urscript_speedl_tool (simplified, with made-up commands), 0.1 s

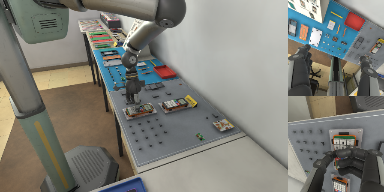R -35 512 652, 12 94 -32, -34 34 88, 0, tips 0 1 145, 23 11 108, 0 11 108, -23 11 108. L -58 127 1158, 0 100 0, 65 0 -76, 126, tips 0 76 145, 23 -74 147, 0 -74 147, -23 -74 147. Base. Camera 557, 0 56 83, 100 0 0

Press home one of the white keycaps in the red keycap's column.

right: speedl(in_tool([0.006, 0.021, 0.052, 0.00, 0.00, 0.00]), a=5)
right: rq_move(255)
right: set_thumb([0.000, 0.000, 0.000])
right: set_index([0.000, 0.000, 0.000])
right: set_middle([0.000, 0.000, 0.000])
right: set_ring([0.000, 0.000, 0.000])
left: speedl(in_tool([-0.004, -0.004, -0.002, 0.00, 0.00, 0.00]), a=5)
left: rq_move(0)
left: set_thumb([0.000, 0.000, 0.000])
left: set_index([0.000, 0.000, 0.000])
left: set_middle([0.000, 0.000, 0.000])
left: set_ring([0.000, 0.000, 0.000])
set_base([0.000, 0.000, 0.00])
